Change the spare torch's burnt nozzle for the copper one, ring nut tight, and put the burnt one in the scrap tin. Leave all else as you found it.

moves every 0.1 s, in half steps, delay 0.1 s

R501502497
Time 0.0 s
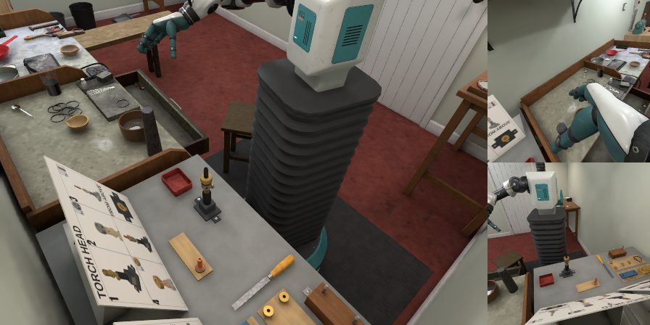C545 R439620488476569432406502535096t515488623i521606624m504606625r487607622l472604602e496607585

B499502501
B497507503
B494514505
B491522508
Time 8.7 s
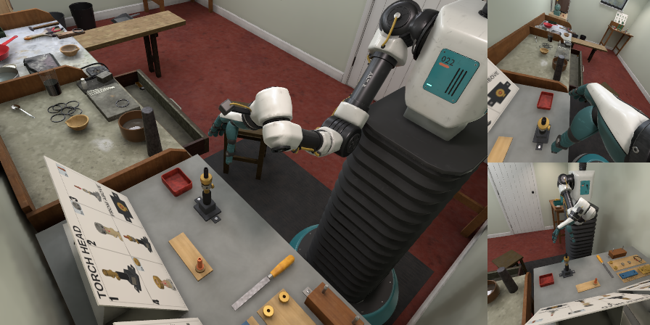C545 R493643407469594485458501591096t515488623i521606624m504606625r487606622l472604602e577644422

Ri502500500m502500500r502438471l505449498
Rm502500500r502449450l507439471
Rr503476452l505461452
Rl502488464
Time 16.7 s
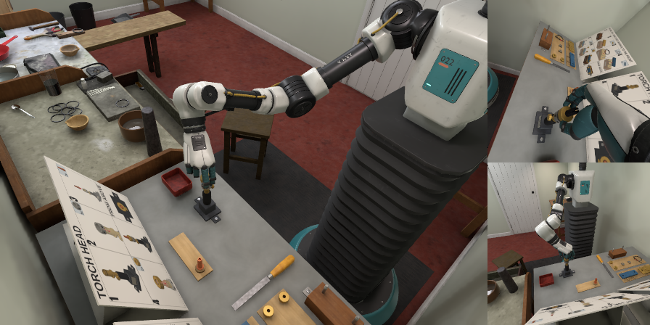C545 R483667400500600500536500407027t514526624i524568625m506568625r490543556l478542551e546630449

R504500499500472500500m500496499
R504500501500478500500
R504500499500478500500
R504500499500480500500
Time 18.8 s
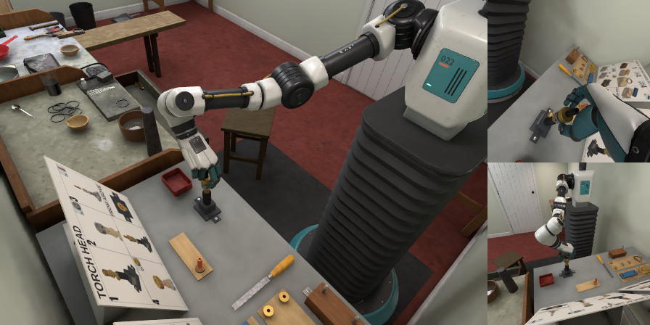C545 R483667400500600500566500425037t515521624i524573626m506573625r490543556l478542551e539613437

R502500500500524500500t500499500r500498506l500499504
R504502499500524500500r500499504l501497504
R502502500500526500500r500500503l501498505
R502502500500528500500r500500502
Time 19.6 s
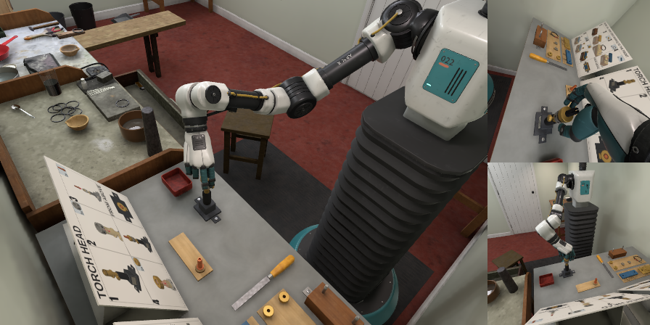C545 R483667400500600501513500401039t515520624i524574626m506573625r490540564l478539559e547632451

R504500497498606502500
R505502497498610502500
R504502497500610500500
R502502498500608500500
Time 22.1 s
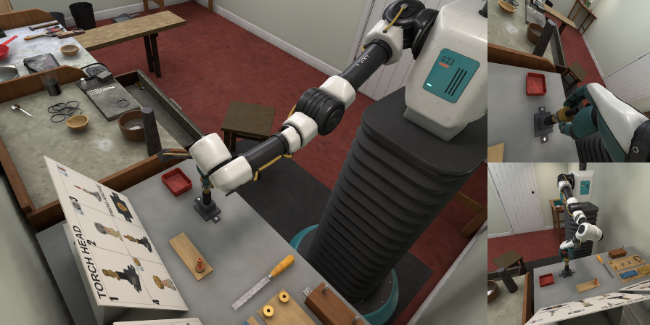C545 R483667400500600500494500600030t515524625i524569626m506569625r490540566l478539560e555616413

R502500498500494500500t501507498i499495498m500496498r500501499l501500498
R502502500500470500500t501512497i499492498m500493498r500500497l501500497
R504500499500444500500t501514496
R504500499500426500500t501513497r500500497l501500497
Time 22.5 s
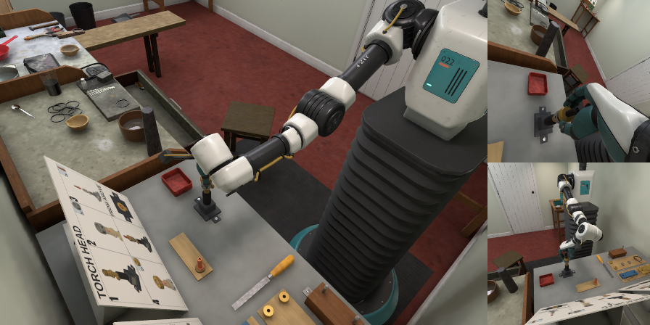C545 R483667400500600500485500599028t515526624i524568625m506569625r490540564l479539558e556620414

R504500499500412500500r500500497
R504500499498400500500r500500497l501500498
R504502499498394502500r500500497l500500498
R504502499500394502500
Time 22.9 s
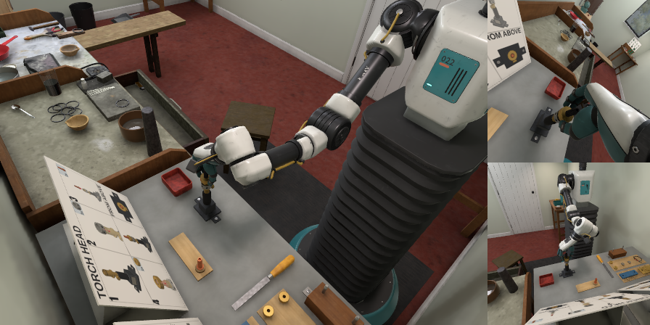C545 R483667400501600500431501573027t516526624i524568625m506568625r490540561l479539555e567637422

R504500499500394500500t500512497i499492498r500501497l500500498
R502502502500394500500
R502502502500394500500
R502500500500394500500t499513497r499501499l500501499
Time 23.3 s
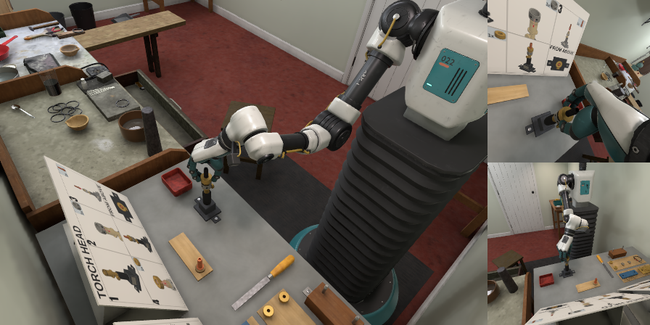C545 R483667400500600500400500505027t516526624i524568625m506568625r490541558l479539553e573648435

R502500500500394500500
R502500500500394498500
R502502502500394498500i499493499r500501499l500501499
R500502502500394498500
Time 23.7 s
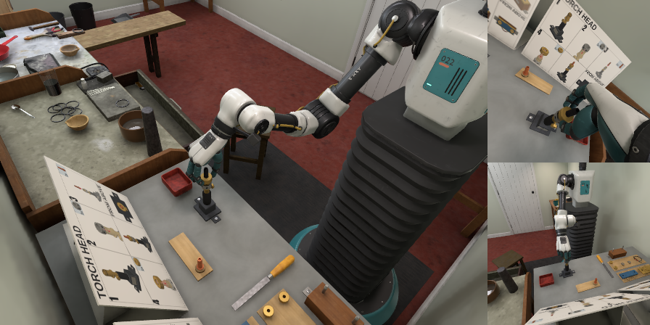C545 R483666400499600501424500435027t515526624i524568625m506568625r490541557l479540552e566648450

R500500502500394498500
R500500500500394498500
R500502500499396496500
R500500500499402496500
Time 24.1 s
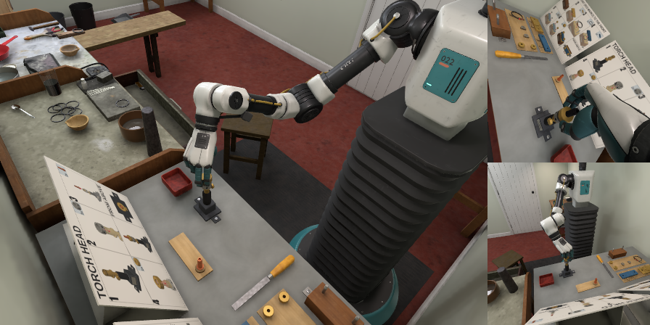C545 R483666400499600501491501400027t515526624i524568626m506568625r490542556l478541551e553639455

R500500500500418498500
R500500500500432498500
R502500500502444500500
R502500500502450500500
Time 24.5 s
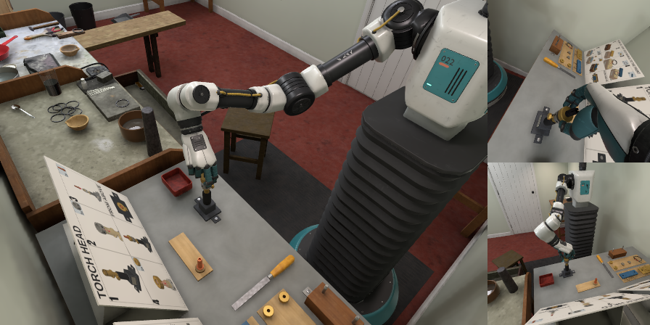C545 R483666400500600499548500413027t516526624i524568626m506568625r490542556l478541551e543624444

R502500500502470498500
R502500500502488498500
hold
hold
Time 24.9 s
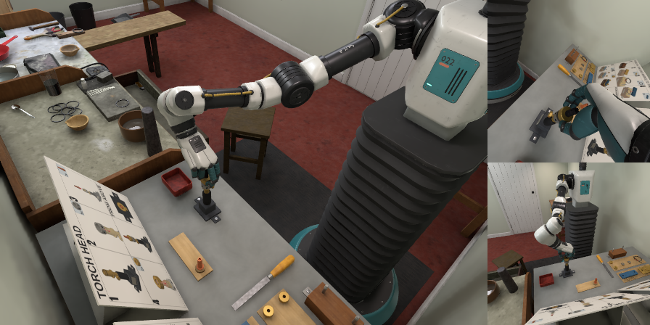C545 R483666400500600499568499426027t516526624i524568626m506568625r490542556l478541551e539613437

R504500499502502500500t499509498i499495499m500496499r500501500l500501500
R502500500502506500500t500503500i500498500m500499500r500501500l500501500
R502502502502524500500t500499500i500501500m500501500r500499500l500499500
R502502502502542500500t500497500i500503500m500503500r500499500l500499500
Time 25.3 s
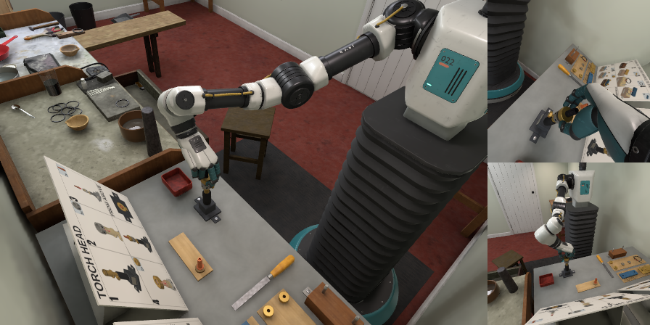C545 R483666400500600499567500426028t516525624i524568626m506568625r490543556l478542551e539614438

R504502501502552500500t500495500i500506500m500505500
R504500501500560500500t500495500m500505500r500498503l500500503
R504500501500576500500t499498500i500503500m500502500r500499506l501499503
R504502501500592500500i499500499l501499506
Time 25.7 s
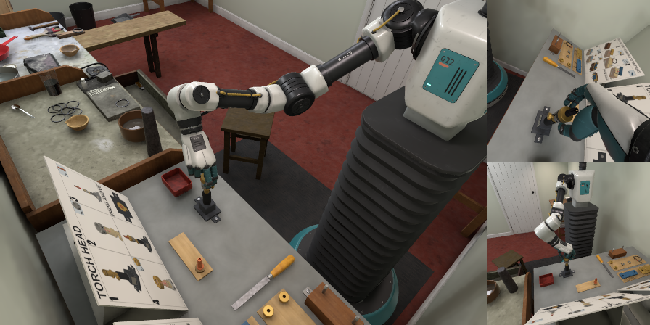C545 R483666400500600500537501407038t516520625i524574626m506573625r490541557l478541552e545628447

R504502499500600500500r500500503l501500503
R505502497498604500500r500500502l500500503
R503500495498606500500r500500502
R504500497500606500500r500500502l500500502
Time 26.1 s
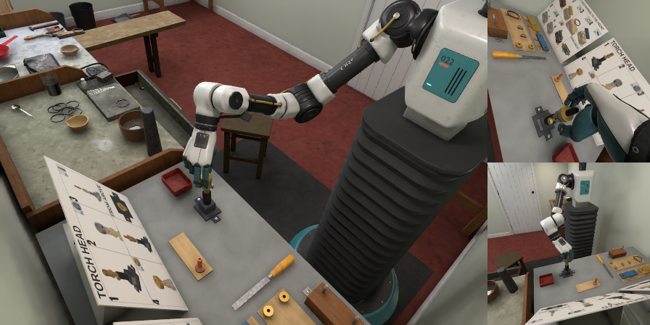C545 R483666400500600500469500405039t515520625i523574625m506573625r490540562l478540557e556642456

R504502497500606500500r500500502
R502502498502606502500r500500502l501500501
R502502498502606502500
R502502498502606500500l500499501
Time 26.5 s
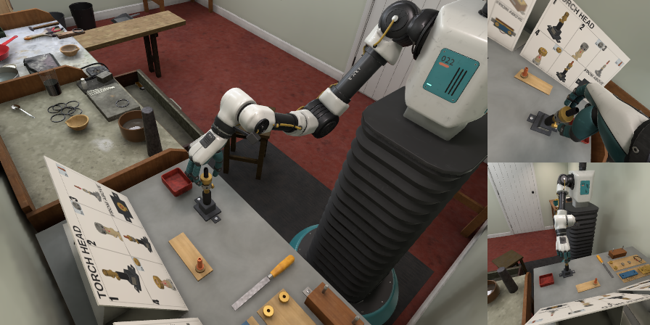C545 R483666400500600499412500452039t515520625i523574625m506573625r490540565l478540559e569649447

R504502497502608500500
R501500496504606499500
R501500496504606499500
R501500496504606499500
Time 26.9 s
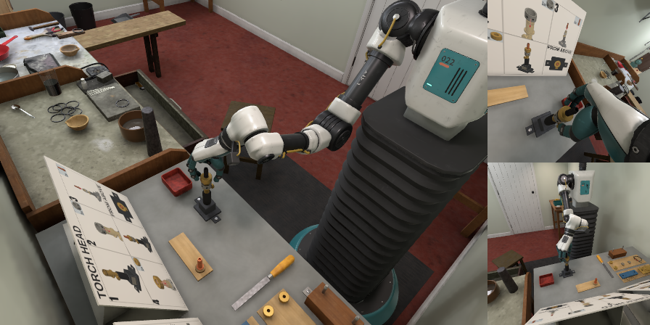C545 R483667400500600499404500527039t515520625i523574625m506573625r490540566l478539560e573646431

R501500496502606500500
R502500498502604500500
R502498500502592500500
R502498500502582500500
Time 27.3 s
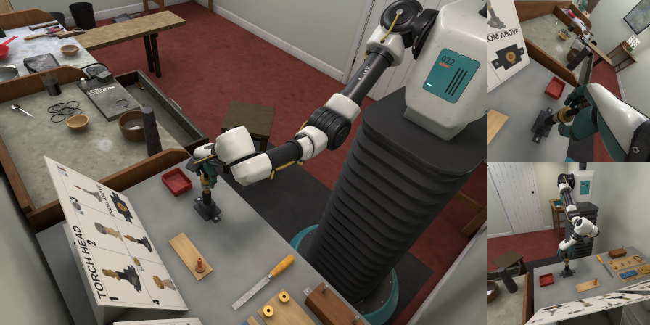C545 R483667399500600499448500585039t515520625i523574625m506573625r490540566l478539560e564633419

R502498500500568498500
R502498500500540500500
R502500502500514500500
hold
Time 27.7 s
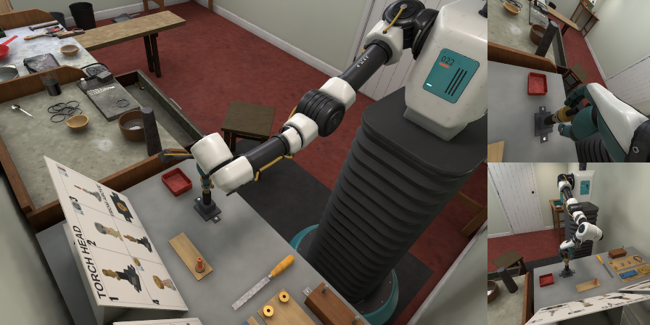C545 R483666399500600500493500600039t515520625i523574625m506573625r490540566l478539560e555617413

hold
R502500500t500505500i500494500m500495500
Ri500491500
Rt500505500i500496500m500495500
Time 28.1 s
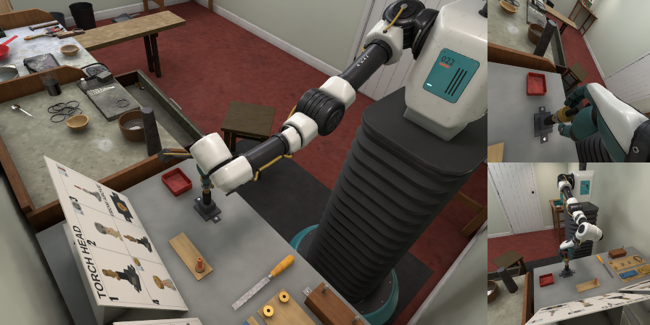C545 R483666400500600500493500600036t515521625i523573625m506572625r490540566l478539560e555617413

R502500500500498500500t500505500i500501500m500495500
Rt500504499i500498499m500498499
R502500498500494500500t501509498i500495499m500496498r500500498l501501498
R502502498500468500500t501508498r500500497
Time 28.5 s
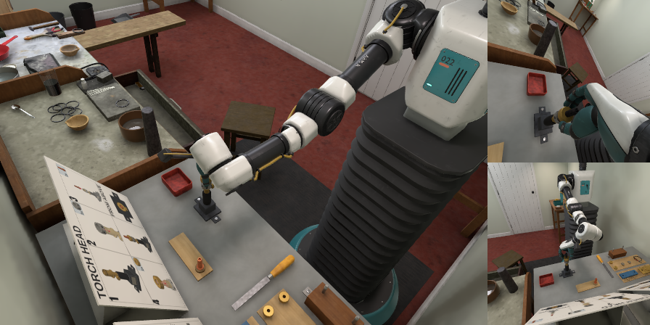C545 R483666400500600500492500600029t515525625i524569625m506568626r490540566l478539560e555617414

R502500500500442500500t501508498r500500497l501501497
R504500499500424500500t501510498i499495499m500494498r500500497
R504500499500410502500r500500497l500500498
R504500499498400502500t500508498m500495498r500500497l500500498
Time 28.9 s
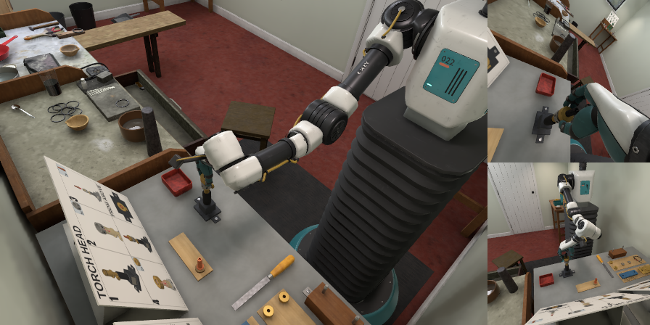C545 R483666400501600500458500591028t516526624i524569625m506569625r490540562l479540557e562629417

R504500499500396500500t500509498r500500497l500500498
R502500500500396500500t500510497i499494499m500494498l500501498
R502500500500394500500t500512497i499493499r500501497l500501498
R502500502500394502500t500510498i499494499l500501498
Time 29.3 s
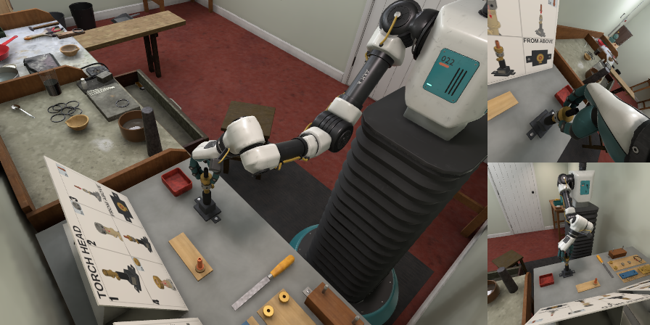C545 R483666400501600500408501540028t516526624i524569625m506568625r490540559l479540554e572644428

R502500502500394502500t500512497l500501498
R502500502500394500500t500513496i499494498r499501499
R502500500500394498500
R502500500500396498500t500513497i499493498r500502499l500500499
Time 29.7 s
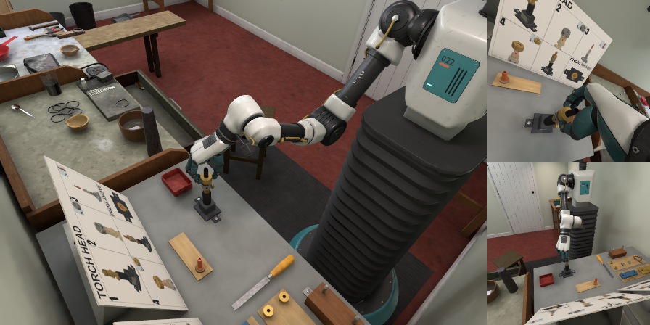C545 R483666400500600500406500465027t516526624i524568625m506568625r490541557l478542552e571649443

R502500500500394498500
R500500500500394498500
R500500502498396498500
R500500502498396498500
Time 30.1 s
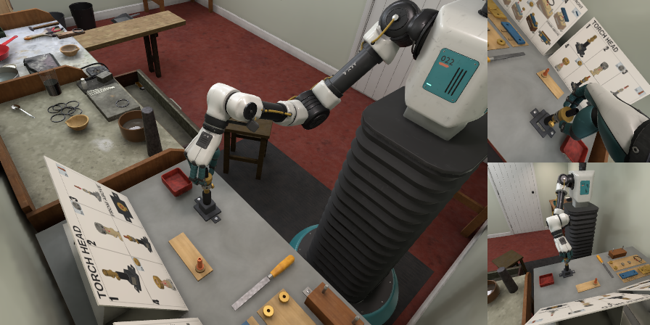C545 R483666400500600501456501410027t515526624i523568625m506568625r490543556l478542551e559644455

R500500500500396498500
R500500500500402498500
R502500500500418498500
R502500500500436498500t498513497
